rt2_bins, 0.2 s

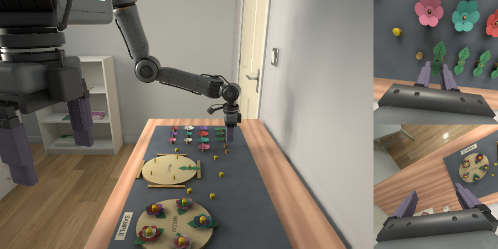R 326 -429 374, 0 0 -100, 0 100 0, 94. L 455 363 61, 0 0 -100, -22 98 0, 27. Base. Camera 580 -662 530, -28 89 -37, 96 29 -1

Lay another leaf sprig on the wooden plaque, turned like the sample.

0 128 128 128 128 128 128 0 118 105 131 128 128 108 184 128 128 128
